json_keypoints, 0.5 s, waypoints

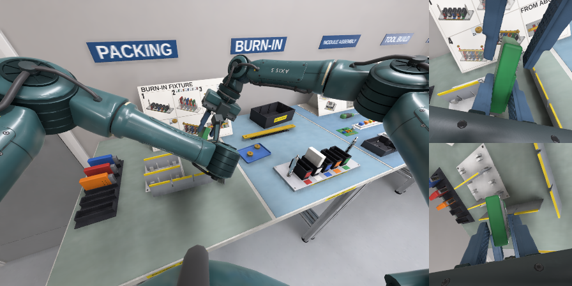R 540 -24 206, -9 50 -86, -2 -87 -50, 34. L 520 0 166, 86 23 -45, -2 -87 -49, 21. Base. Camera 115 -8 484, 78 -8 -62, -10 -100 0
{"right": {"points": [549.9, -83.7, 309.1, 540.2, -0.4, 219.1, 538.9, -46.8, 192.3]}, "left": {"points": [416.6, -27.5, 219.7, 519.8, -17.9, 155.9, 520.8, 17.5, 175.8]}, "base": [0.0, 0.0, 0.000]}

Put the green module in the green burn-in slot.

{"right": {"points": [548.4, -76.6, 296.1, 538.9, 6.8, 206.2, 537.6, -39.6, 179.3]}, "left": {"points": [416.5, -27.5, 219.9, 519.9, -12.3, 159.4, 520.6, 11.8, 172.9]}}
